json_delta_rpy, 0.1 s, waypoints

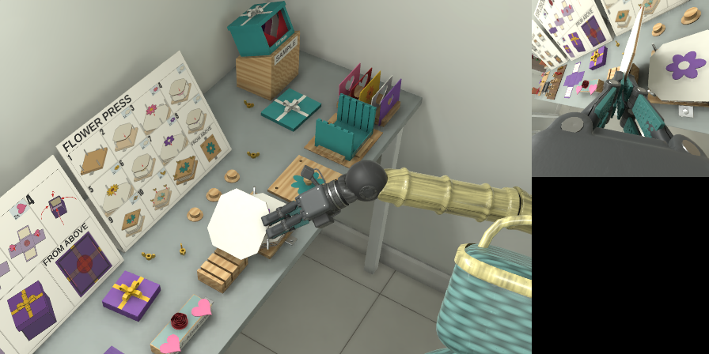R 703 -87 924, 35 77 -53, 25 -62 -74, 3. Base. Camera -182 441 2143, 60 -35 -72, -50 -87 0

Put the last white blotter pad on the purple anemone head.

{"arm": {"position": {"x": 17.5, "y": -32.5, "z": -13.3}, "rotation": {"roll": 11.8, "pitch": 6.5, "yaw": -0.3}, "grip": 0.00}, "base": {"forward": -0.4, "left": 0.0, "turn_left": 0.0}}
